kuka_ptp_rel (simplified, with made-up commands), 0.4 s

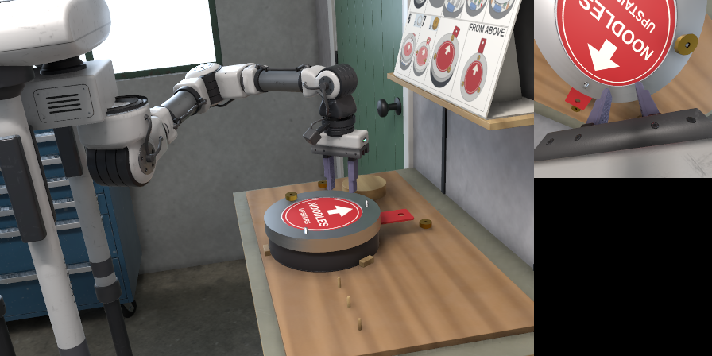R joints -66 99 83 115 -101 -93 80, 674 57 119, 0 1 -100, -77 64 1, 41. Torso joints 648. Base. Camera 426 -1020 564, 8 93 -35, 99 -12 -10

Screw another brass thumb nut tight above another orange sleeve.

PTP_REL {A1 8.49, A2 2.96, A3 4.47, A4 -11.62, A5 -1.33, A6 2.62, A7 -41.12}
